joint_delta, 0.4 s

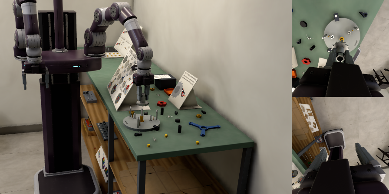R joints -7 -3 39 120 0 23 8, 314 -156 173, 0 0 -100, 0 -100 0, 94. L joints 19 37 24 76 0 44 -14, 496 344 139, -1 0 -100, 9 -100 0, 28. Torso joints 792. Base. Camera 2109 -197 756, -89 31 -34, 31 95 4

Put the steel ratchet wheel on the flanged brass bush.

R500500500500501500499500 L490520503487504482481493 B500500500
